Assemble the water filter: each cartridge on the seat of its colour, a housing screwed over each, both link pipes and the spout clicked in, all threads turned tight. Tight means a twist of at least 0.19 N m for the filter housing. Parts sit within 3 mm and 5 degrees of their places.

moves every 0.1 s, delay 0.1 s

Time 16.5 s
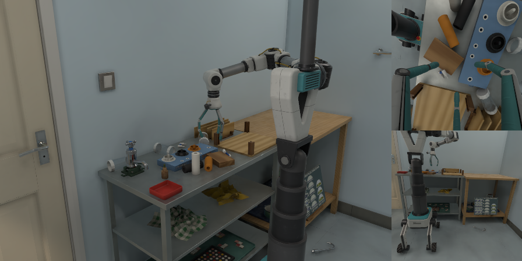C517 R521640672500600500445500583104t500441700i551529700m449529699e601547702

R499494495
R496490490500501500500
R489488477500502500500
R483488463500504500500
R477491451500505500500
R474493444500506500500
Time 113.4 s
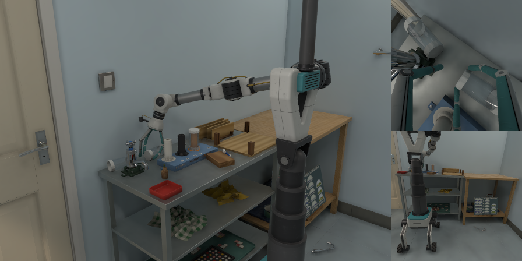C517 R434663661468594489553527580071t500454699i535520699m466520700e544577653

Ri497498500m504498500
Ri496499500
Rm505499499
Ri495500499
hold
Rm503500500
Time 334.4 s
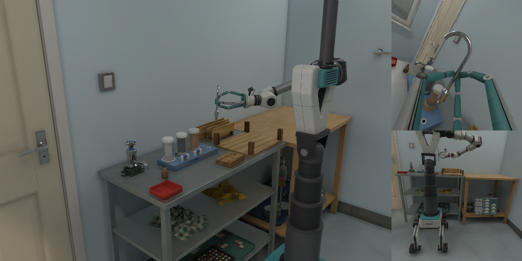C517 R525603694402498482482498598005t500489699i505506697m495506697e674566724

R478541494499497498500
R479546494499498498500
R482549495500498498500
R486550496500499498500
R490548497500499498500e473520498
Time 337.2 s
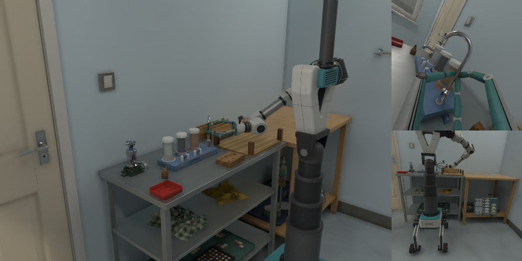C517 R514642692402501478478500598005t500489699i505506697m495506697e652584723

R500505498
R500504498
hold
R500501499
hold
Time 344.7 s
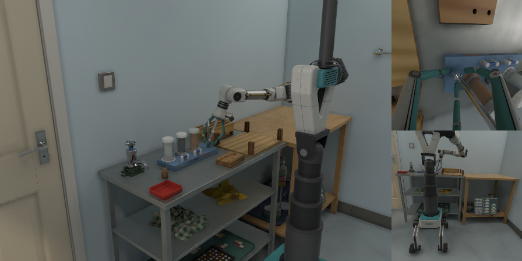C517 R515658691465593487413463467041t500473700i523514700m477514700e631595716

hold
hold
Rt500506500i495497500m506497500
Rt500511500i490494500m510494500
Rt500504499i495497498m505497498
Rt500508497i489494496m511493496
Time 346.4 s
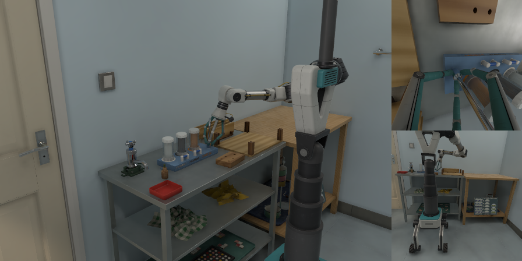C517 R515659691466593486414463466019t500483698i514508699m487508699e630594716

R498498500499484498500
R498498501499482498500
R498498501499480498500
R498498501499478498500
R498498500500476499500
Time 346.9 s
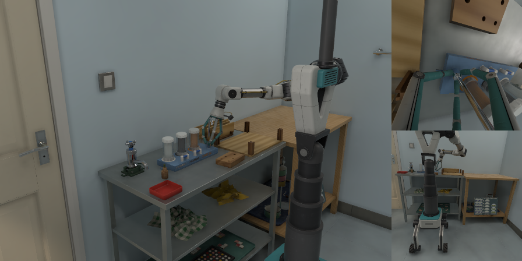C517 R515659691473593477424464446019t500483698i514508699m487508699e626591716

R498498500500476499500
R498499500500476500500
R498498500500477500500
R498498500500478500500
R498498499500480500500
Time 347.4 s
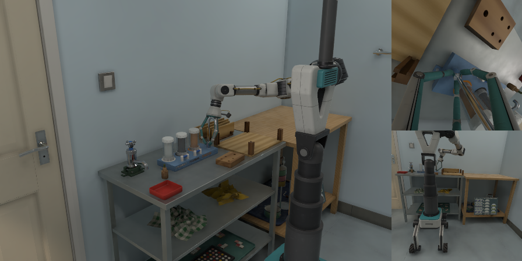C517 R515659692483593469446465424019t500483698i514508699m487508699e619589715

R499499499500481500500t500511497i483492494m516492494
R499499499501483500500e486493497
R499499498501486500500
R499498499500491500500
R500499498500495500500
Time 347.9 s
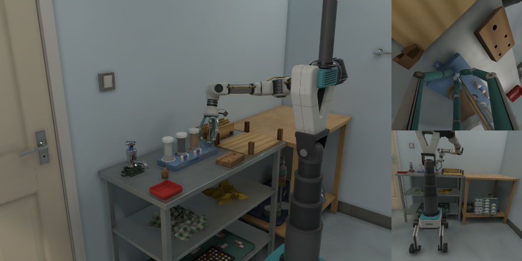C517 R515659691491594466466465413019t500483698i514508699m487508699e613586714

hold
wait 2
Rt500514495i479490491m521490491
Rt500523491i468483484m531484484
Rt500526490i466482483m534482483
R500502498i465481482
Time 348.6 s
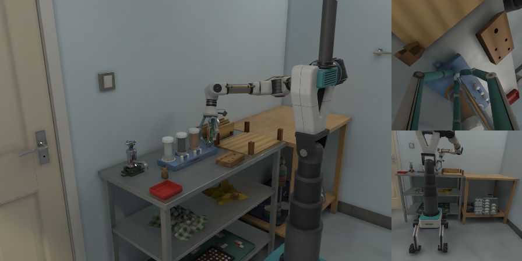C517 R515659691492594466469465412018t500484698i514508698m487508698e613586714

R500506498t500524491m534482483
R500510498501500499500
R500513498
R500517497
R500519497t500524490i467480483m532480483
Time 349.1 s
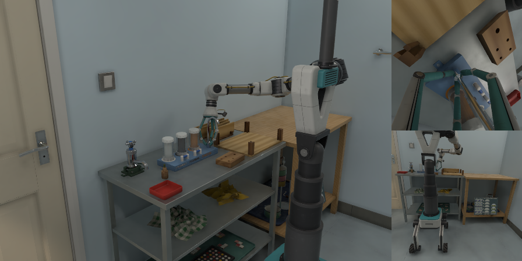C517 R515660692492594467469466411018t500486697i514510698m488509698e612587713

R500519497
hold
hold
hold
hold
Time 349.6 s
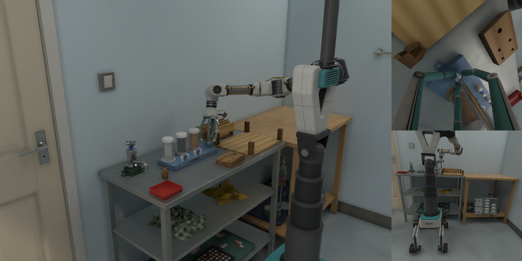C517 R515661692492594466469466412018t500489695i514511698m489511697e612587713

R500511495
R500506495
R500501495
R500498495
R500498495
hold
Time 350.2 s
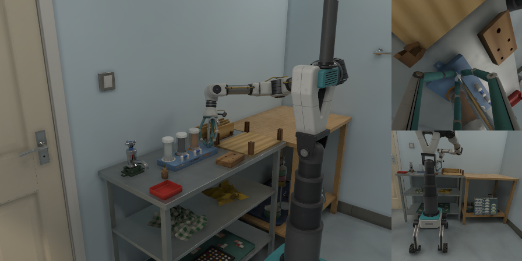C517 R515660692493594467468466411018t500487696i514510698m488509698e612587713

hold
hold
Rt500523492i467481484m532481484
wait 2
Rt500517495i475485489m524486490
Rt500512497i481489493m518489493
R500498497t500509498i486492495m514492495
R500497497t500507499i489494497m511494497
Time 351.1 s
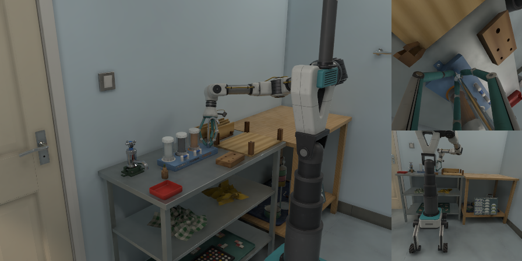C517 R515660692493594467468466411019t500485697i514509699m487508698e612587713

R500495497t500506499i492495497m509495497
R500494497t500505500i493496498m507496498
R500493497t500504499i495497498m506497498
Rt500504499m505498498
Ri496498499m505499499
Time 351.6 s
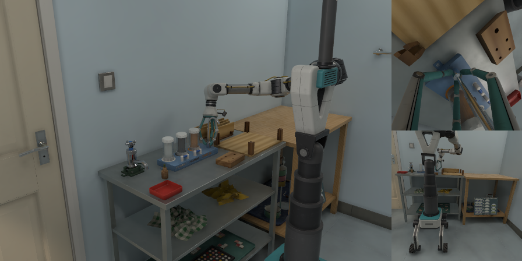C517 R515659691493594467468466411021t500482698i515508699m486507699e612586713

Rt500505499i497499499m504499499
Rt500505499i498499499
Rm503499499
Rt500505499
Ri498499500
hold
Rt500505499
Rm502500499
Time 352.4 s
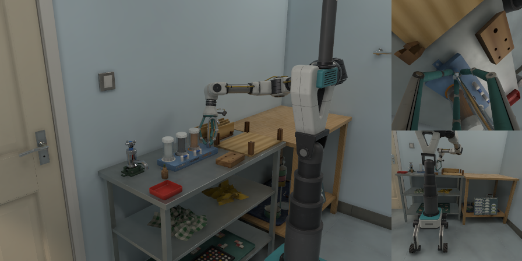C517 R515658691493594466469466411023t500480700i516508700m485508699e612586713

hold
Rt500503499i499500499m502500500
Rt500501500i499500500m501500500
Rt500499500i501500500m499500500
Rt500499500i501501500
Rt500498500i502501500m498501500
Rt500498500i503502500m498502500
Rt500496500i505503500m495503500
Rm495503500
Rt500499500
hold
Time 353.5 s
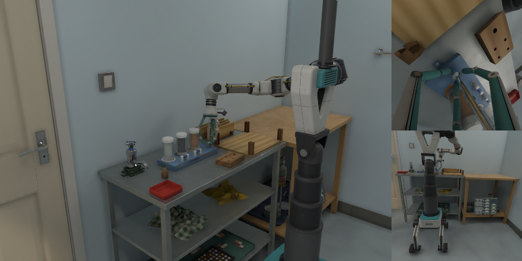C517 R515658691493594466469466411035t500475700i521511700m480511699e612586713

R501498499
R501494501
R501488503
R501479506
R502470508
R503460512501500499500e501478507
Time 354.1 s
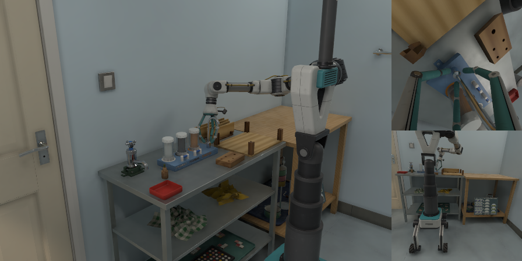C517 R515654693493594466469466411036t500476700i521512700m479512699e613584714

R505451516e502474508
R507443518503500499500e503469509
R509439520504500499500e504468509
R511438521506500499500e505467509
R513438521508500499500e507465509
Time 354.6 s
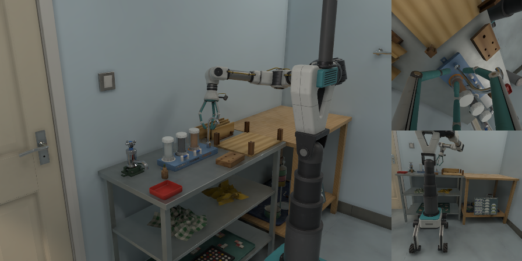C517 R518633701493595470468469410036t500476700i521512700m479512699e614571718

R515440519511500499500
R517444518513500498500
R515455514512500498500
R512468510509500498500
R507482506505500499500
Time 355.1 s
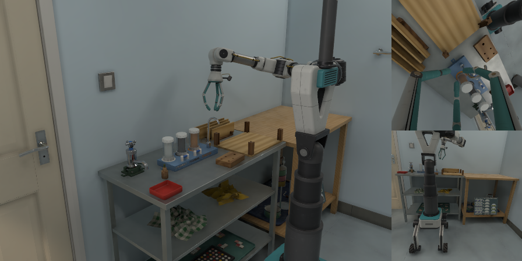C517 R524611710495599485468484407036t500476700i521512700m479512699e617559721

hold
hold
R500498498
hold
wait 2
R499496493501500500500
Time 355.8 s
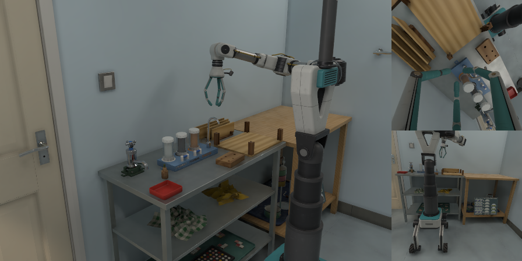C517 R525608711495599488468487406036t500476700i521512700m479512699e618558721

R497493485
R494488472503500499500
R492484460504500499500e487482495
R490483450504500498500e481475492
R489485444504500498500e478477490
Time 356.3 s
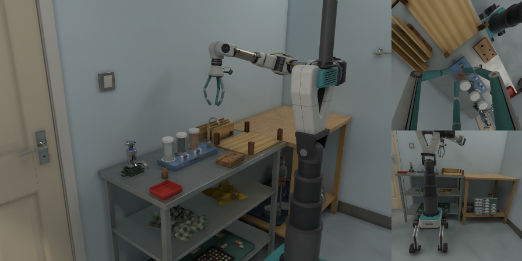C517 R523605702496599491468490406036t500476700i521512700m479512699e614553719

R489490441504500498500e473485487
R488495440505500498500e471491485
R489500442505500498500e471494484
R489504446504500498500
R492506456503500499500
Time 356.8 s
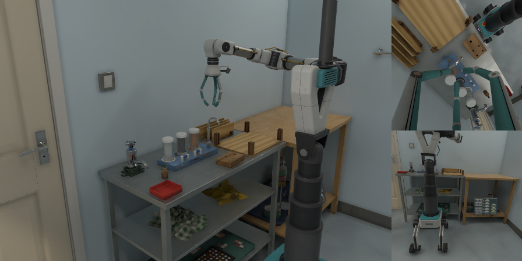C517 R519602679499600498467497406036t500476700i521512700m479512699e602548713

R494505469502500499500
R497503482
hold
hold
hold
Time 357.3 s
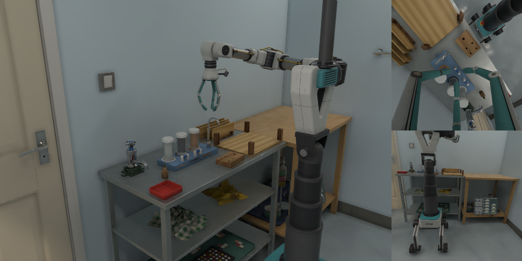C517 R517604670500600500467500406036t500476700i521512700m479512699e597548710

hold
hold
hold
hold
hold
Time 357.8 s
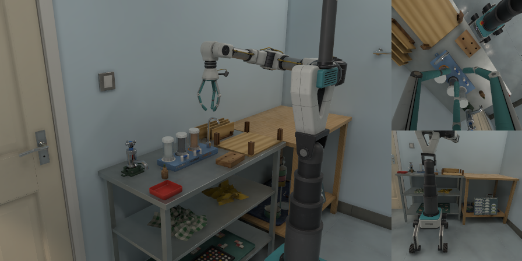C517 R517604670500600500467500405036t500476700i521512700m479512699e597549710

hold
hold
hold
hold
hold
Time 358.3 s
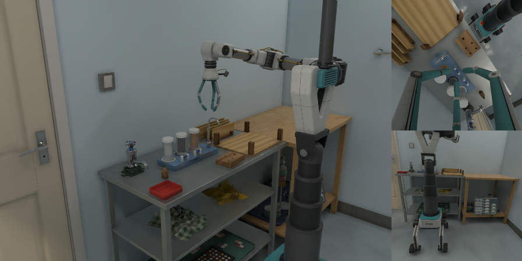C517 R517604670500600500467500405036t500476700i521512700m479512699e597549710

done
